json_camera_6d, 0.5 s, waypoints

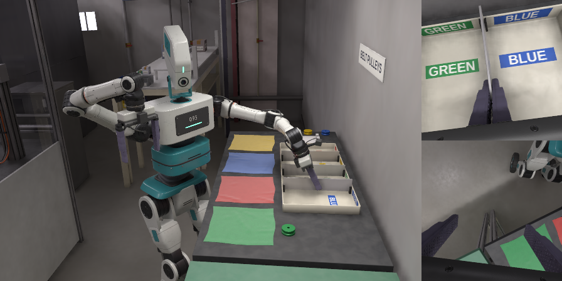R -251 45 1394, 5 93 36, 72 -28 64, 128. L 469 200 1680, 47 85 25, -15 36 -92, 4. Base. Camera 844, -5 -93 -36
{"right": {"position": [-0.251, 0.045, 1.394], "rotation": [-0.697, -0.223, 0.682, 0.716, -0.283, 0.639], "gripper": 0.128}, "left": {"position": [0.469, 0.200, 1.680], "rotation": [0.871, -0.393, -0.295, -0.151, 0.358, -0.921], "gripper": 0.004}, "base": [0.000, 0.000, 0.000]}

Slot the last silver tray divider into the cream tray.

{"right": {"position": [-0.252, 0.045, 1.394], "rotation": [-0.697, -0.223, 0.682, 0.716, -0.283, 0.638], "gripper": 0.128}, "left": {"position": [0.469, 0.212, 1.685], "rotation": [0.872, -0.392, -0.295, -0.151, 0.357, -0.922], "gripper": 0.000}, "base": [0.000, 0.000, 0.000]}
